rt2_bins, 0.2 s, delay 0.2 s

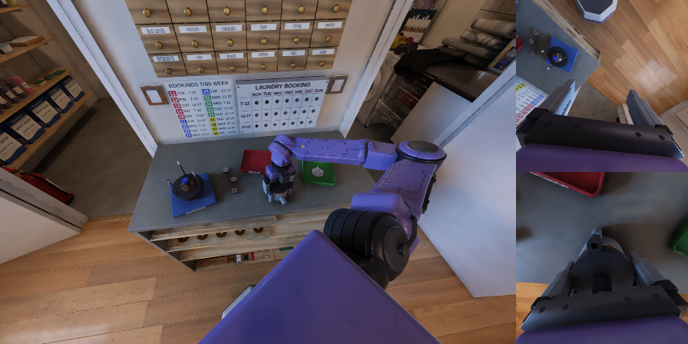R 370 -374 45, 0 0 -100, -28 -96 0, 94. L 540 171 484, 0 0 -100, 0 100 0, 94. Base. Head -40 50. Camera 109 -50 630, 49 -41 -77, -64 -77 0

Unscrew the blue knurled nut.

0 129 130 161 128 128 124 109 128 128 128 128 128 128 0 128 128 128 128 128
